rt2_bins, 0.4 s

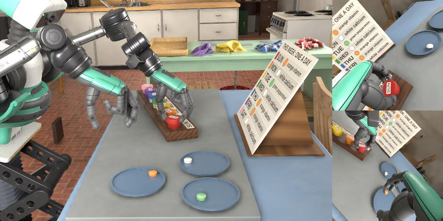R 433 -335 139, 0 0 -100, 97 26 0, 55, tips 15 11 124, 24 82 125, 7 82 125, -10 40 66, -21 39 60. L 565 -125 70, -1 -4 -100, -99 17 0, 35, tips 15 -21 124, 24 -71 125, 6 -72 125, -10 -43 56, -22 -42 51. Base. Camera 592 -1100 434, -5 94 -33, 100 4 -3

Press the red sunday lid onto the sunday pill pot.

0 128 128 128 128 128 128 109 128 128 128 128 128 128 128 128 128 128 128 128 128 128 128 128 128 121 128 128 128 202 129 123 126 128 131 127 128 130 128 128 128 128 128 128 128 128 128 128
